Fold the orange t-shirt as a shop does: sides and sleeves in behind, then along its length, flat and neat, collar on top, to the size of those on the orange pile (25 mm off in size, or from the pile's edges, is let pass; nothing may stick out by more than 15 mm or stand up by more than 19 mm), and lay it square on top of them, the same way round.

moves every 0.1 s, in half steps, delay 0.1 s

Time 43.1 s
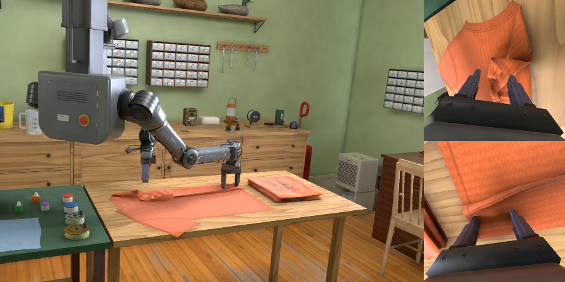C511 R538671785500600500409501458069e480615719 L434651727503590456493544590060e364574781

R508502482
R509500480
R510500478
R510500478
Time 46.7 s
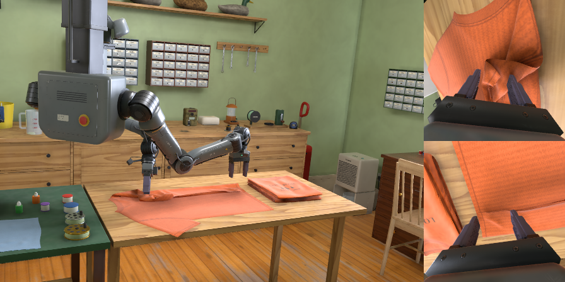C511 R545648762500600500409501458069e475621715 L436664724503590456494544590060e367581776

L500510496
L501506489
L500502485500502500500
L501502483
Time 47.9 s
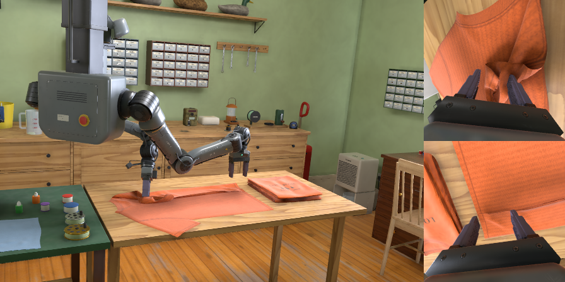C511 R545648763500600500409501458069e475621715 L437666715502590457495543590060e370584773

L501502483
hold
hold
hold
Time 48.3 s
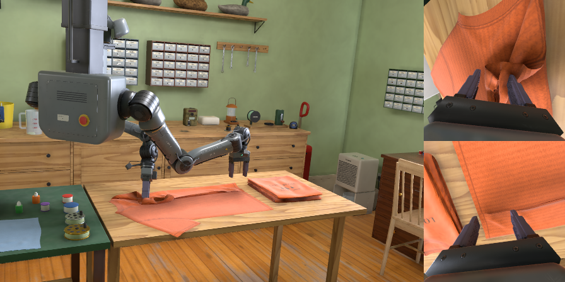C511 R545648763500600500409501458069e475621715 L437666712502590457495543590060e371584772

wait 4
L500500504
L499500511
L500502515e497490507
L499502517
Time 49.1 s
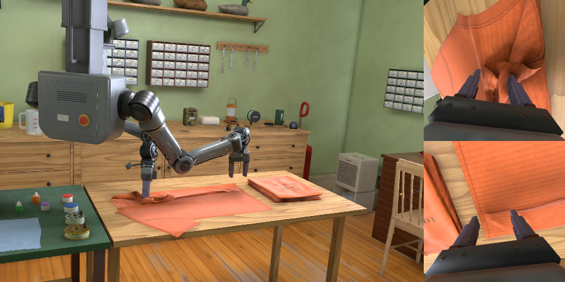C511 R545648762500600500409500458069e475621715 L437666714503590456495544590060e371584772

L499500517
L500500515
L498500514
L498500514
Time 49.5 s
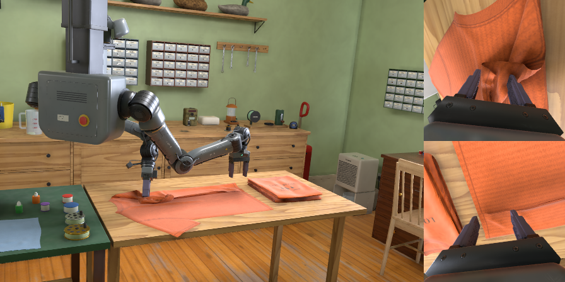C511 R545648762500600500409500458069e475621716 L437666717502590456495544590060e370583774

L500500515
L500502515
L500502515500498500500
L498500514
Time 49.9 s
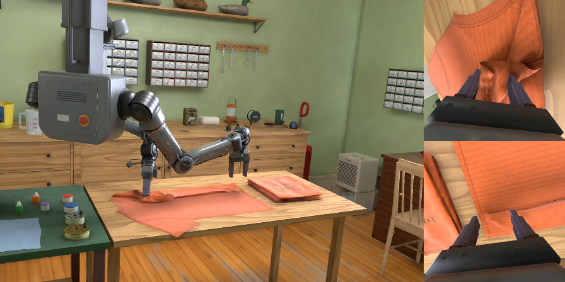C511 R545648762500600500409501458069e475621716 L437666721503590456495544590060e369582775

L498500514
L500500515
hold
hold
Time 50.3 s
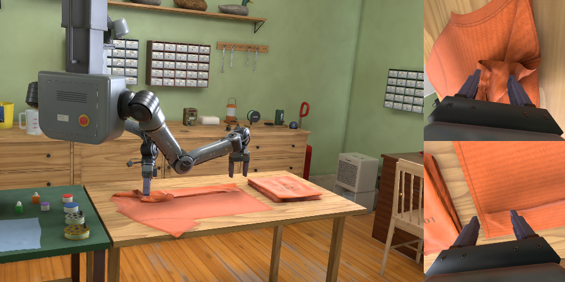C511 R545648762500600500409500458069e475621716 L436666724503590456494544590060e368582776

L500492500
L499484502
L499480502
L499480502
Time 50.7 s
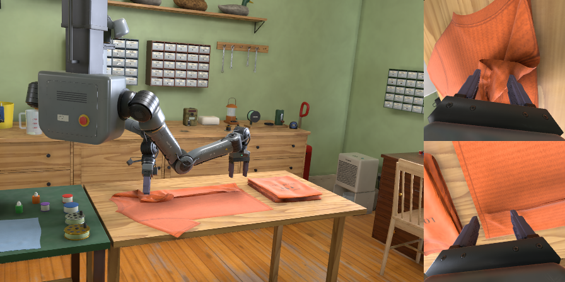C511 R545648762500600500409500458069e475621716 L436664724503590457494544590060e367581777

L499480502
L500482500
L500490500
hold
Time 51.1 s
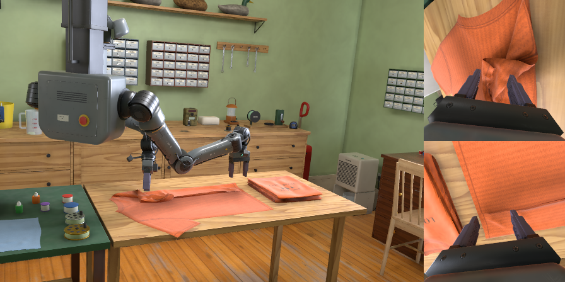C511 R545648762500600500409500458069e475621716 L436660724503590457494544590060e367579778

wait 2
L499500502
L498500504 B498499500
L497500507 B497497500
L495500506 B496496500
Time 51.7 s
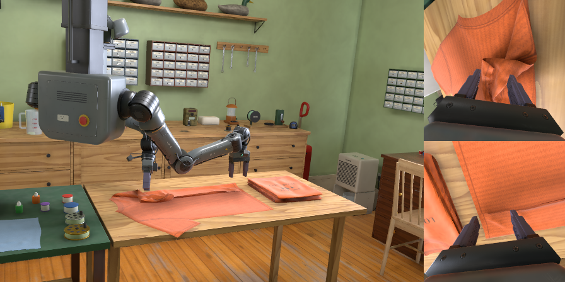C511 R545648762500600500409501458069e475621715 L436660725503590457494544590060e367579778

L496498509 B495496500
L493498515 B494495500
R498500499 L492500518 B494494500
L493502519 B493493500
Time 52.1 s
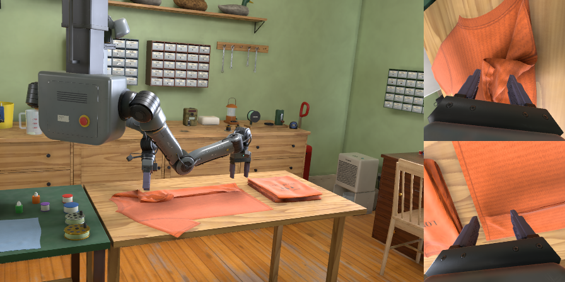C511 R547648759500600500409500458069e476621713 L436660724503590456494544590060e366578776

L493500521 B491493500
L490500522 B490492500
L487500523 B490491500
L488500525 B490491500
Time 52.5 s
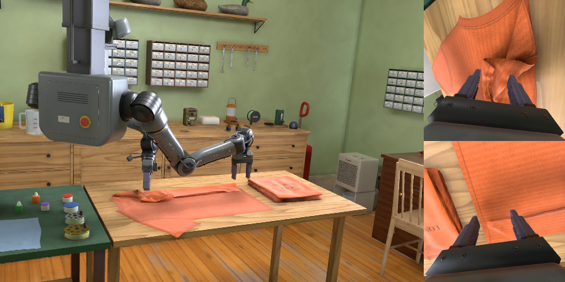C511 R549648754500600500409500458069e478621708 L436660724503590456494544590060e366578774

L489500528 B489490500
L486502526 B489490500
L486502526 B488490500
L487500529 B488489500
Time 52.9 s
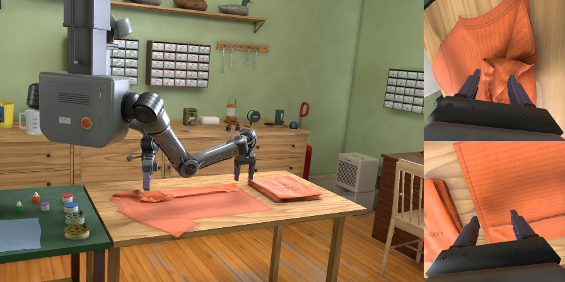C511 R552648748500600500409500458069e481621702 L436660724503590456494544590060e365577770

L486500531 B488489500
L489500530e484488510 B488489500
L487500529 B488489500
L487500529 B488490500
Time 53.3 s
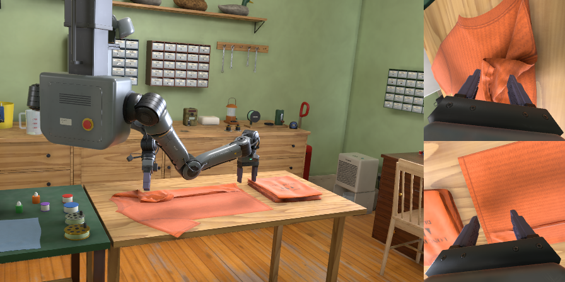C511 R555648742500600500409500458069e484621696 L436660725503590456494544590060e365575766

L488500527 B488490500
L488500527 B488490500
L488500525 B489490500
L488500525 B490491500
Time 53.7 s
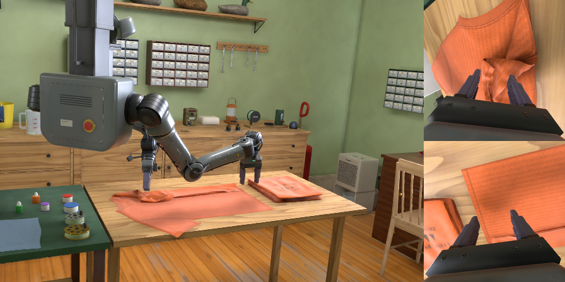C511 R558648735500600500409500458069e487621689 L436660724503590456494544590060e364574761

L488500525 B490491500
L489500524 B491492500
L492500518 B492493500
L493500516 B493494500
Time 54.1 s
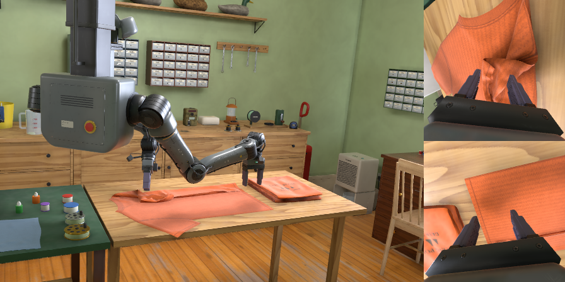C511 R560648730500600500409500458069e490621684 L436660724503590456494544590060e364573757

L493500516 B493494500
L493500515 B494495500
L495500511 B496496500
L496500509 B497497500
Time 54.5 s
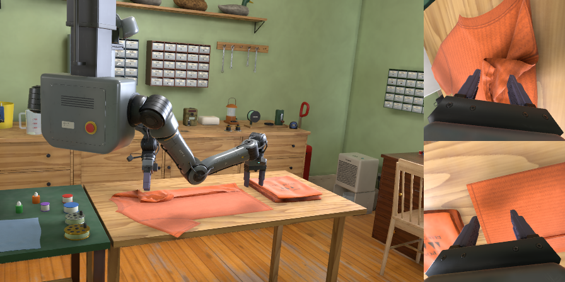C511 R562648727500600500409500458069e491621680 L436660724503590456494544590060e365572754

L497500507 B497498500
hold
hold
hold
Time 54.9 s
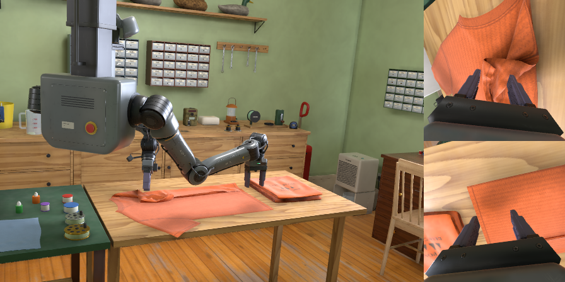C511 R562648726500600500409500458069e492621679 L436660724503590456494544590060e365572753

hold
hold
hold
L502500496508500502500
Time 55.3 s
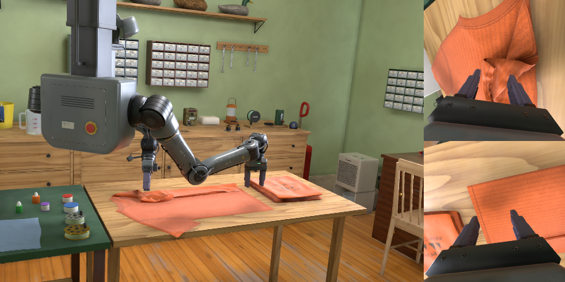C511 R562648726500600500409500458069e492621679 L436660724503590456494544590060e365572753

L504498491514498502497
L506496487520498500500
L505496485523498502500e514478498
L506498483527498504497e527476493
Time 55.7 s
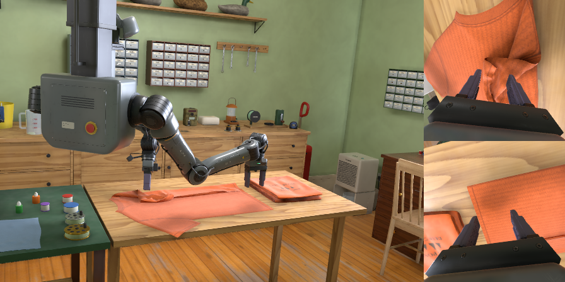C511 R562648726500600500409500458069e492621679 L437659722502595468492532594057e366571753

L508500482530498503494e536480488
L508502482530498503500
L507504481530498503497
L506506481530498503500e548478476
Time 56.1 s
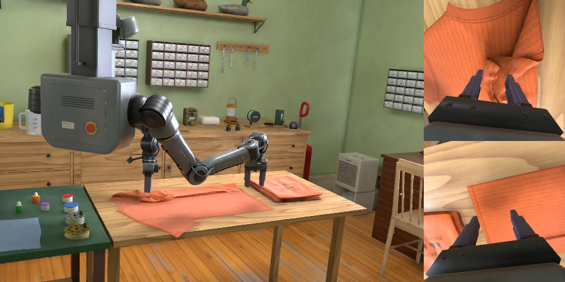C511 R562648726500600500409500458069e492621679 L439660718500599489490511599048e373566751

L506510483530498503500e561468467
L507512485528498502500e561478462
L507510485525498503496
L504510486521498503500
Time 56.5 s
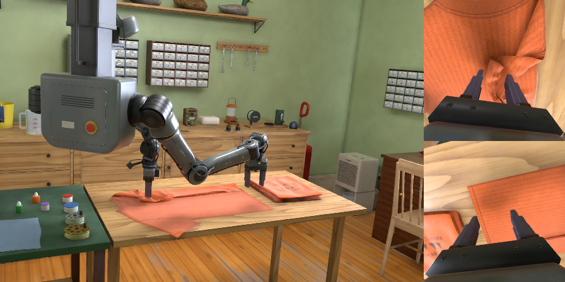C511 R562648726501600500409501458069e492620679 L440662714499599511489489599044e385561744

L503508488517498501500
hold
L501500498504500502500
L499500502502500501500
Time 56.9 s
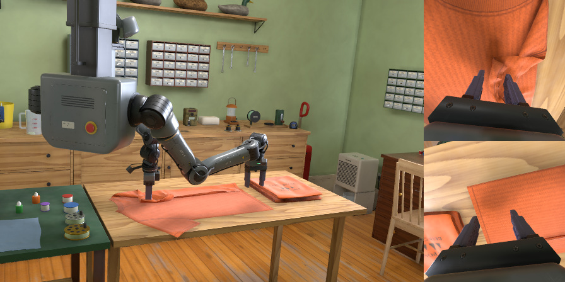C511 R562648726500600500409500458069e492621679 L441663712497598521488479597044e392562738

hold
hold
L498506499
L496512498
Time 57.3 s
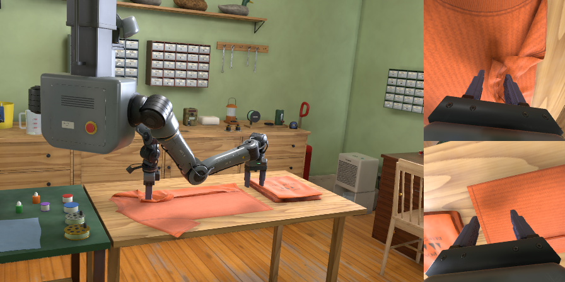C511 R562648726500600500409500458069e492621679 L440663712497598522488478597044e393562738

L496516500
L496516500
L496516500
L497514501
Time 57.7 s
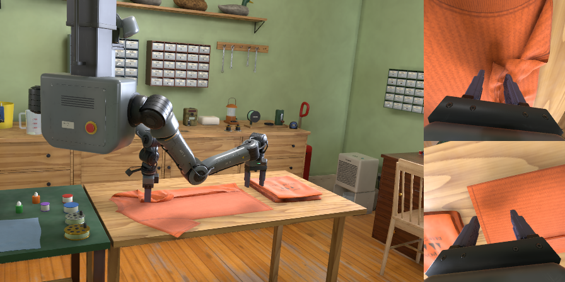C511 R562648726500600500409500458069e492621679 L439667712497598522488478597044e393564738

L497514501
L496514500500500500495
L497508501
L498502504500500500489
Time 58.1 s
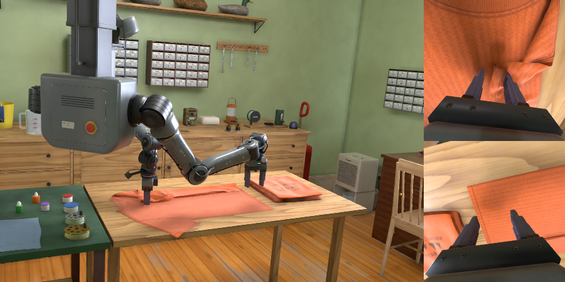C511 R562648726500600500409500458069e492621679 L439670712497598522488478597044e392566737

L499500506
L499500506500500500484
L500498504
L500498504498500499494
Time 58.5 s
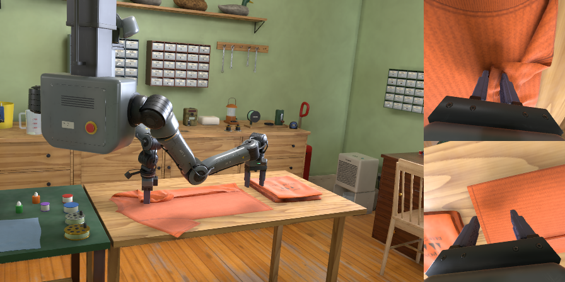C511 R562648726500600500409500458069e492621679 L439670714497598522488478597028e392566738

L500500504
L498500505500500500495
L498500504
L500500504500500500494
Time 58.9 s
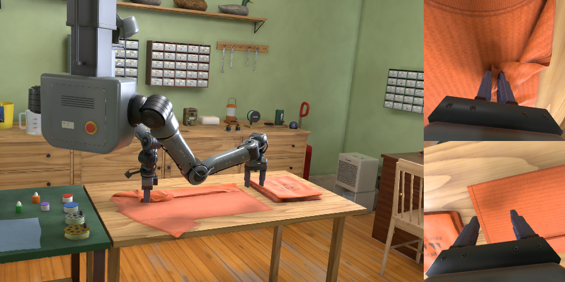C511 R562648726500600500409500458069e492621679 L438670715497598521488479597017e391566739

L499500506
L499500506500500500497
L500500504
L500500504500500500495
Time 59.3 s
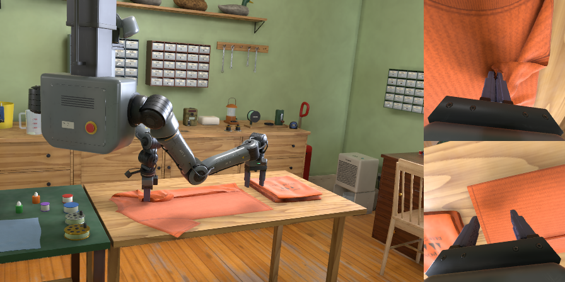C511 R562648726500600500409500458069e492621679 L438670716497598521488479597006e390566739

L499500506
L498500505
L498502504
hold
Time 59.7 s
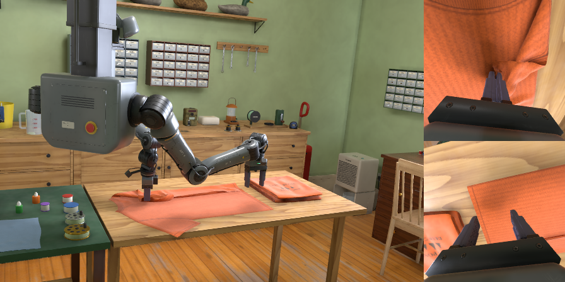C511 R562648726500600500409501458069e492621679 L438670717498598521488479597003e390565740

hold
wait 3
L496484505
L494468508
L495462511
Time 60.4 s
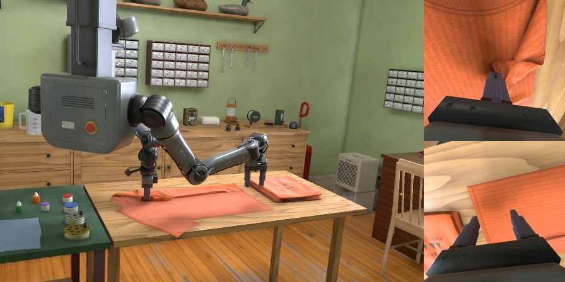C511 R562648726500600500409500458069e492621679 L438667717498598521488479597003e389565740

L495460511502500501500
L495460511e495466506
L493462510500500500500e495454506
L489464519496500500500e484452510
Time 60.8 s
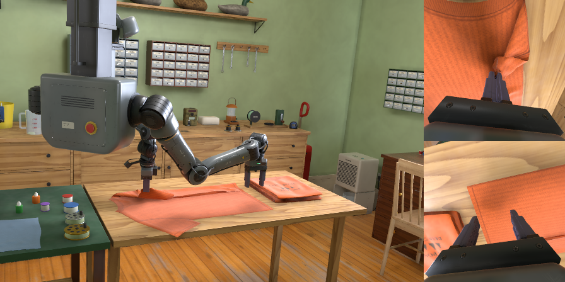C511 R562648726500600500409500458069e492621679 L437659720497598522488478597003e387558743

L488466527491498500500e469460521
L484466530489498499500e454470529
L484466530488500497500e453474527
L484468530487500499500e458466520
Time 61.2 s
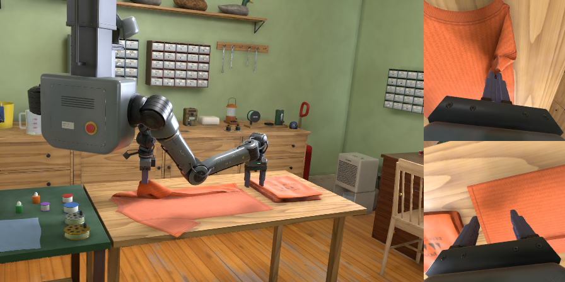C511 R562648726500600500409500458069e492621679 L433651725498599515487484598003e381549747

L484468530489500499500e463458514
L484466530489500499500e458466516
L484468530489498499500e455476517
L481474537494498499500e458482514
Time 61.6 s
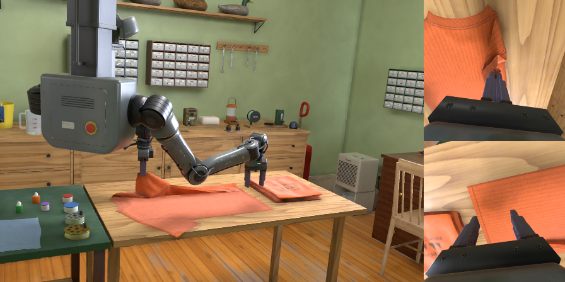C511 R562648726500600500409500458069e492621679 L430643732499600507487493599003e371542751

L478482543498500499500e462482511
L477486545e465486510
L477486546
L476484548
